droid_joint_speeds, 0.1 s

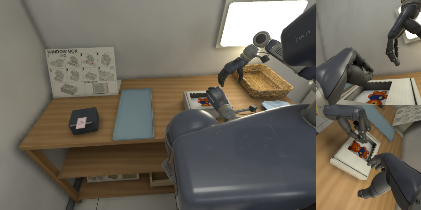R joints 31 93 -72 64 106 -89 -52, 557 -130 934, 3 -15 -99, 5 99 -15, 76, tips 15 1 125, 21 92 126, 4 92 125, -12 93 121, -27 92 108. L joints -5 22 -59 105 -73 -80 85, 499 -13 921, 89 -3 -46, -44 -36 -82, 0, tips 13 -38 123, 19 -49 125, 6 -44 69, -10 -41 62, -22 -40 56. Torso joints 434. Base. Camera -138 299 1400, 76 -3 -65, -6 -100 -2

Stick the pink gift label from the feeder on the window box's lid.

[-0.13, 0.05, -0.03, -0.05, -0.05, -0.01, 0.07, 0.22, 0.000, 0.000, 0.000, 0.000, 0.000, 0.000, 0.000, 0.000, 0.000, 0.000, 0.000, 0.000, 0.000, 0.000, 0.000, -0.77, 0.56, 0.21, -0.89, 0.20, -0.44, 0.44, 1.00, 0.000, 0.000, 0.000, 0.000, 0.000, 0.000, 0.000, 0.000, 0.000, 0.000, 0.000, 0.000, 0.000, 0.000, 0.000, 0.000, 0.000, 0.000, 0.00]
